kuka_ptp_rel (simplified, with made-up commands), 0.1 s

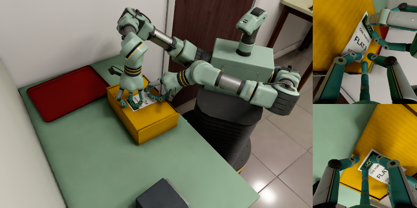R joints -24 127 40 97 -99 113 32, 432 -406 101, 8 -7 -99, -76 65 -11, 30, tips 0 -23 147, 19 12 146, -20 12 146. L joints 113 -11 -84 89 -101 47 43, 351 -352 110, 6 -80 -59, 54 -47 70, 16, tips 0 16 147, 14 -9 148, -14 -8 146. Torso joints 49. Base. Camera 1016 -151 768, -67 -17 -73, -29 96 4

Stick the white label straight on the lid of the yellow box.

R: PTP_REL {A1 1.07, A2 0.46, A3 -0.11, A4 0.02, A5 0.30, A6 0.93, A7 -0.35}
R: GRIP(38.3)
L: PTP_REL {A1 0.95, A2 2.27, A3 0.82, A4 2.97, A5 0.05, A6 0.64, A7 1.15}
L: GRIP(22.7)
